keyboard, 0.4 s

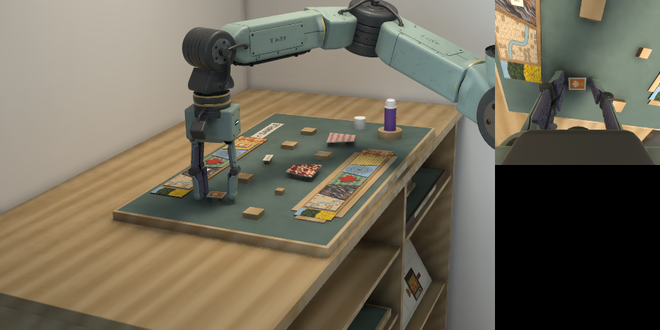R -72 484 1284, 0 100 0, 96 0 -28, 45. Camera 527, -1 33 94, 100 4 0

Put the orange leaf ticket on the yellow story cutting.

> x25
